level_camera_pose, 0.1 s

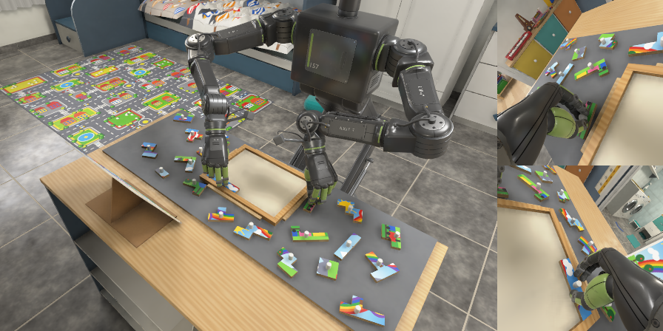R -62 693 752, 3 100 -2, 4 -2 -100, 23, tips 15 28 125, 23 66 125, 6 66 125, -10 40 66, -22 39 59. L 204 698 680, 0 100 0, -31 0 95, 4, tips 14 -38 125, 25 -55 126, 6 -57 125, -10 -41 64, -21 -40 58. Base. Camera 732, 2 65 76, 100 -3 0
R485673438503600498504498400023t500500500i500500500m500500500r500500500l500500500 L551675420500600500469500595004t500500500i500500500m500500500r500500500l500500500 B500500500

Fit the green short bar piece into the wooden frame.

R484672438503600498504498400022 L551675420500600500469500595000t501495499i499503499m500501499r500499500
